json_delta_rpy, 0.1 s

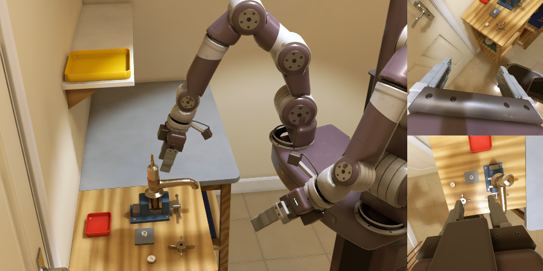R 406 -324 1057, 30 -11 -95, -30 -96 2, 52. L 320 118 1151, 46 -49 -74, -89 -29 -36, 94. Base. Camera 809 804 1871, -36 -77 -52, -91 42 0

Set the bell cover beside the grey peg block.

{"right": {"position": {"x": 0.2, "y": -22.3, "z": 2.9}, "rotation": {"roll": 0.4, "pitch": 0.3, "yaw": -3.7}}}
